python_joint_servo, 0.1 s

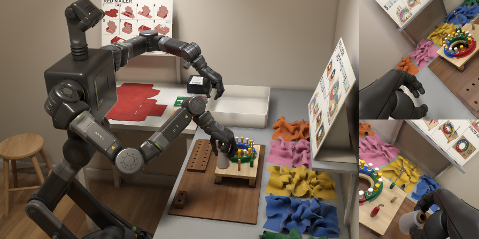R joints 56 19 -47 94 26 -92 45, 562 -86 174, -1 0 -100, 100 1 -1, 30, tips 15 24 124, 24 69 125, 6 69 125, -10 41 57, -21 41 52. L joints 78 79 -77 117 68 -59 34, 450 337 210, 0 0 -100, -99 16 0, 20, tips 15 -29 124, 24 -64 125, 6 -65 125, -10 -40 66, -21 -39 60. Torso joints 332. Base. Camera 767 -1459 1039, -23 86 -46, 97 23 -5
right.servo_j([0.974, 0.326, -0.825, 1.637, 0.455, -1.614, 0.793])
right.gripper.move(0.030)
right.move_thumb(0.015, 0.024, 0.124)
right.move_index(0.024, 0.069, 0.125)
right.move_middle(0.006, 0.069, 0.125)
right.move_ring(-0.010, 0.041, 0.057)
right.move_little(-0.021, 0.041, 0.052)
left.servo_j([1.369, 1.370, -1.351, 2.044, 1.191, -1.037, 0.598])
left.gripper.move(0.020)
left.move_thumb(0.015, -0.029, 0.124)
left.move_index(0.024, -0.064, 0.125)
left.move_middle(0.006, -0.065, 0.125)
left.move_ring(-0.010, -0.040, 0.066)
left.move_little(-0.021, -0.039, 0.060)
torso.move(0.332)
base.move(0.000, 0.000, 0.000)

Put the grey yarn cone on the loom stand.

right.servo_j([1.073, 0.207, -0.864, 1.448, 0.444, -1.571, 0.790])
right.gripper.move(0.016)
right.move_thumb(0.017, 0.042, 0.119)
right.move_index(0.023, 0.058, 0.123)
right.move_middle(0.005, 0.059, 0.122)
right.move_little(-0.021, 0.041, 0.051)
left.servo_j([1.370, 1.370, -1.351, 2.045, 1.192, -1.037, 0.598])
left.move_little(-0.021, -0.039, 0.059)
